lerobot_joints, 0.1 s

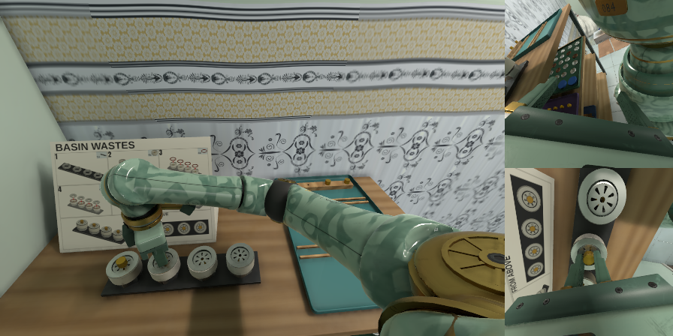R joints 75 22 -61 93 119 -139 -142, 522 -103 78, 0 0 -100, -97 24 0, 19. L joints 6 20 -21 118 -137 112 -156, 272 37 -18, -35 -82 -45, -53 57 -63, 110. Torso joints 250. Base. Head -43 33. Camera 169 -61 505, 61 -57 -54, -68 -73 0
{"right_j1.pos": 75.3, "right_j2.pos": 21.8, "right_j3.pos": -61.3, "right_j4.pos": 93.5, "right_j5.pos": 118.7, "right_j6.pos": -138.7, "right_j7.pos": -141.7, "right_grip.pos": 17, "left_j1.pos": 5.9, "left_j2.pos": 19.8, "left_j3.pos": -21.5, "left_j4.pos": 118.3, "left_j5.pos": -137.2, "left_j6.pos": 111.9, "left_j7.pos": -155.8, "left_grip.pos": 100, "t1.pos": 250.4, "forward.pos": 0.0, "left.pos": 0.0, "turn_left.pos": 0.0, "pan.pos": -42.9, "tilt.pos": 33.0}

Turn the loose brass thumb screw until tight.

{"right_j1.pos": 75.7, "right_j2.pos": 22.0, "right_j3.pos": -61.9, "right_j4.pos": 93.5, "right_j5.pos": 118.6, "right_j6.pos": -138.0, "right_j7.pos": -139.5, "right_grip.pos": 11, "left_j1.pos": 5.9, "left_j2.pos": 19.8, "left_j3.pos": -21.5, "left_j4.pos": 118.3, "left_j5.pos": -137.2, "left_j6.pos": 111.9, "left_j7.pos": -155.8, "left_grip.pos": 100, "t1.pos": 250.4, "forward.pos": 0.0, "left.pos": -0.1, "turn_left.pos": 0.0, "pan.pos": -42.9, "tilt.pos": 33.0}
